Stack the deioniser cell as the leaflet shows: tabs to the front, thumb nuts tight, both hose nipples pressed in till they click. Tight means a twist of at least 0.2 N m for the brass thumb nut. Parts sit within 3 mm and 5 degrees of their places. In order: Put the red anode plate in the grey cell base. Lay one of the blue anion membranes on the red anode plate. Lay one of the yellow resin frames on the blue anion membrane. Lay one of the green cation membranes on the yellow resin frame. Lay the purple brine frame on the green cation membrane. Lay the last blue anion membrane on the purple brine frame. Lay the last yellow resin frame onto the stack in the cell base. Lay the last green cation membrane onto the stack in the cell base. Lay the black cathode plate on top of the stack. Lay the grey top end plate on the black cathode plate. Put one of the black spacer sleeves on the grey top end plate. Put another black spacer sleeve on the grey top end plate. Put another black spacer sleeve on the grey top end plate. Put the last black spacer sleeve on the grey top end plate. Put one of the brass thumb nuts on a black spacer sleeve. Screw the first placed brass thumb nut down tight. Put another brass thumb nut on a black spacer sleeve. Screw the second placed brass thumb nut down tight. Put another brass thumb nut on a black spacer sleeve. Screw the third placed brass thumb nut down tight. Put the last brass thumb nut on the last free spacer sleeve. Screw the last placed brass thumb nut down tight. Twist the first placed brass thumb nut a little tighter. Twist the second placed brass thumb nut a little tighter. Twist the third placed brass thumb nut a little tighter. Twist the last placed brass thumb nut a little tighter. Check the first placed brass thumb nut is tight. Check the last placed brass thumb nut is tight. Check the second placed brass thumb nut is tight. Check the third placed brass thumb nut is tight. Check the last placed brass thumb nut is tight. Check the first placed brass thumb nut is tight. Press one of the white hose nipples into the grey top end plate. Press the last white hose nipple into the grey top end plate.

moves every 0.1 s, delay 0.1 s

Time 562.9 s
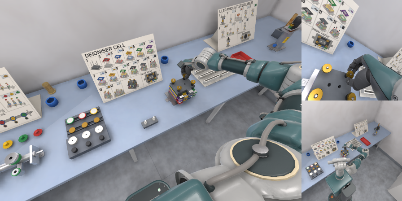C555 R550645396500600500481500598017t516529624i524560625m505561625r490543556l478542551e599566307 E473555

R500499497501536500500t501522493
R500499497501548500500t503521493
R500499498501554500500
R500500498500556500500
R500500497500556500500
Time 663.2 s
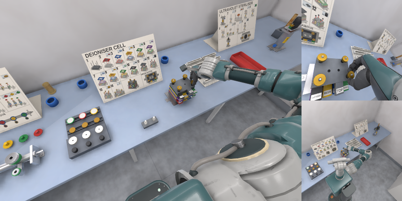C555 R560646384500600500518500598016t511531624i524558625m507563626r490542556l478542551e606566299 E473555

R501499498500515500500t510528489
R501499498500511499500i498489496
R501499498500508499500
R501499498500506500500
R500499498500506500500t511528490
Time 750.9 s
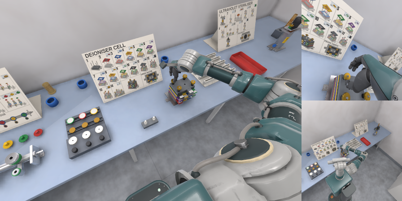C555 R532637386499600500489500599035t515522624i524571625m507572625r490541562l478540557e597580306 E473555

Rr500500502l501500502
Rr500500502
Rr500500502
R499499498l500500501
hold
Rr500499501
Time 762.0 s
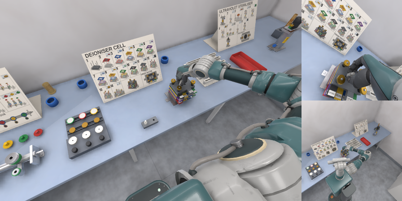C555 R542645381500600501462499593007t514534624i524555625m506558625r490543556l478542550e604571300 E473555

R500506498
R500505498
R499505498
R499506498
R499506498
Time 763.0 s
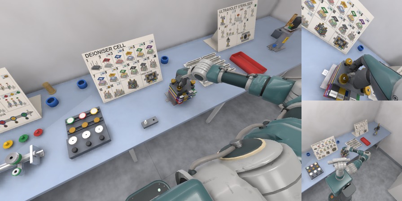C555 R542649382500600501463499593007t514534624i523554625m506558625r490543556l478542550e604573300 E473555

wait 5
R499499498
R499498498
hold
R499497498
R499496498
R499496498
R499496498500500500500
hold
R499499498
hold
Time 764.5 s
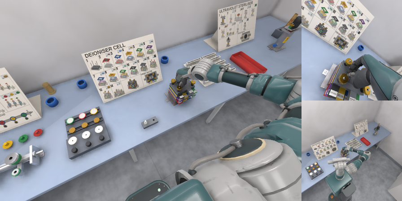C555 R542649381500600500462500593007t514535624i524554625m506559625r490543556l478542550e604572299 E473555

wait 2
Rt503514496i498493498
hold
Rt502509497i499495498m500494497
R499499498500501500500t500502499i500499499m500499499
R499499498500502500500t500499500i500501500m500501500
R499498498500503500500t500499500i500502500m500501500
Rt500498500i500502500m500502500
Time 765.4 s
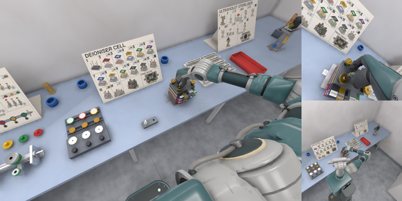C555 R542649381500600500464500593010t514533624i524556626m506560625r490543556l478542550e604573300 E473555

R499497499500499500500t500497500i500502500m500502500
R499492499500497500500t500496500i500507500m500504500r500499502l500499501
R500481499t501498500i500507500m500504500r501497503l501498505
R500471499t501499500m500502500r500498506l500499504
R500466499r500499504l501498504
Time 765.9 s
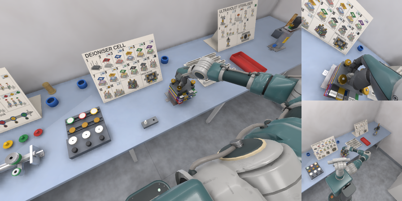C555 R542644381500600500463500593019t514530624i524563626m506565626r490541558l478540553e605569300 E473555

R499470498m500499500l500499504
R499482498r500500502l501499504
Rr500500502
Rr500500502
Rr500500502l500500501
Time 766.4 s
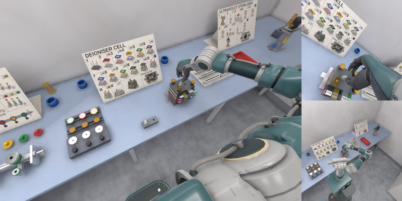C555 R542634381500600500463500593020t515530624i524564626m506564626r490540563l479539559e606565299 E473555

Rr500500502
Rr500500502
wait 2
R492499491500498500500t500496500i499504500m500504500
R483498482500496500500t500495500i499505500m500505500
R473497473500495499500t500495500
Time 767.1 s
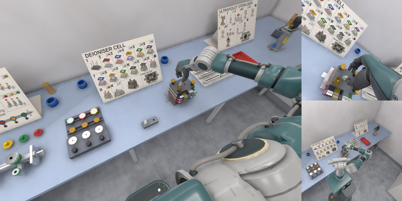C555 R539634378500600500460500592026t515527624i524567626m506567626r490540566l478539559e606565299 E473555

R468496468500494499500i500502500
R464497464500493500500
R463499462500492500500
R462504461500492500500
R463508462500493500500
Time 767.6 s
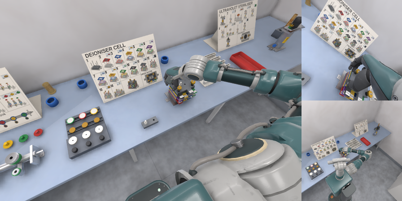C555 R522634361501600500450500586030t515524624i523569626m506569626r490540566l478539559e605568300 E473555

R464514463500493500500
R464517464500493500500
R464520464499493500500
R465521465500493500500
R467522466500493500500
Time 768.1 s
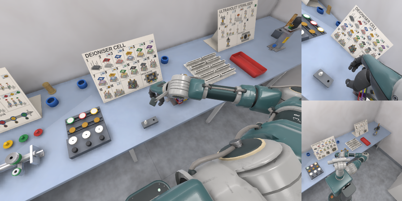C555 R505642344500600500440500580030t515524624i523569626m506569626r490540566l478539559e599584301 E473555

R470522468500493500500
R475522474500495500500e486524499
R481523480500496500500
R489521489
R495518494
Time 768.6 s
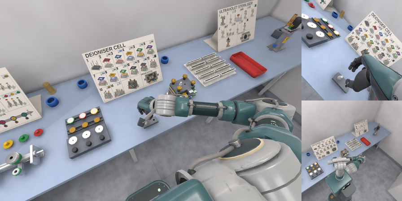C555 R494653333501600500433500575030t515524624i523569626m506569626r490540566l478539559e592596301 E473555

R499514498
R500511498
R500507499
R500504499
hold
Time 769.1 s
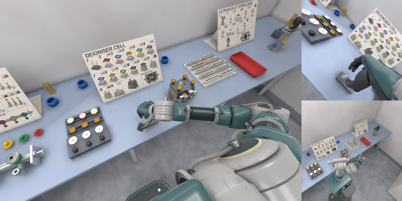C555 R494659333500600500434500575030t515524624i523569626m506569626r490540566l478539559e591598299 E473555

R499500498
hold
hold
hold
hold
R500500499
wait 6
R500506499500499500500
R500512499
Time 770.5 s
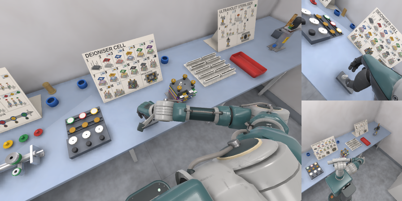C555 R494659332500600500434500575030t515524624i523569626m506569626r490540566l478539559e591598299 E473555

R500515499
R500513499
R500512499
R500512498
R499511499
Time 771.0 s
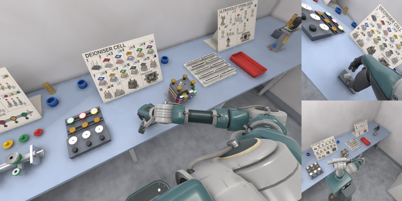C555 R494666333500600500433500574030t515524624i523569626m506569626r490540566l478539559e590601298 E473555

R499510499
R500506499
hold
R500500499
hold
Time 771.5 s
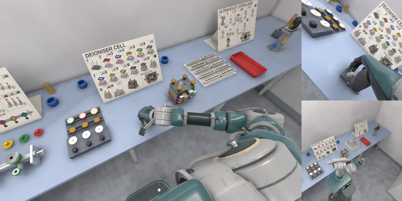C555 R494669333500600500433500574030t515524624i523569626m506569626r490540566l478539559e590602297 E473555

hold
Rt500505500i500494500m500494500
hold
Rt500505500i500494500m500494500
Rt500504500i500494499m500494499
Rt500503500i500494500m500494500
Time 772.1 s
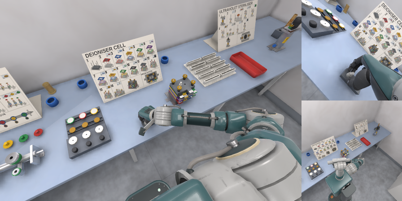C555 R494669333500600500433500574017t515530624i524562626m506562625r490540566l478539559e589602297 E473555

Rt500503500i500494500m500495500
Rt500504500i500495500m500495500
Rt500502500i500494500m500494500
Ri500498499m500499499
Rt501508498i499496498m499497498r500500499l501500499
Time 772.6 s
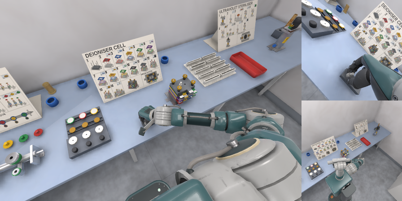C555 R494669333500600500433500574010t515531625i524556626m507556626r490540566l478539559e589602297 E473555

Rt501514495i498495497m499495496r500500497l501500497
Rt502516495i498494498
R499495499i499492497m500493497r500500497
R499486499i499492497r500500497l501501497
R499476499
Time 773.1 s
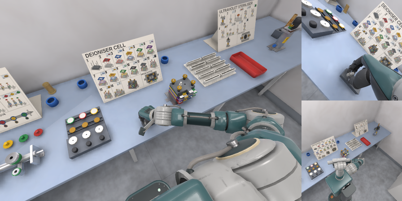C555 R494668333500600500433500574008t515534624i524556625m506556625r490540562l479539556e590602297 E473555

R500468499r500500497
R503463502r500501497l500500498
R509460507500499500500
R517461515
R525465523500498500500r500501498l500501498
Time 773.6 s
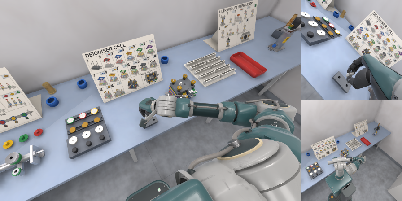C555 R497650336500600500432500574008t515534624i524556625m506556625r490541558l479540553e595591301 E473555

R532470530500497500500
R536473533500497500500
R537475534500497500500r499501499l500501499
R538476534500497500500
R538479535500497500500
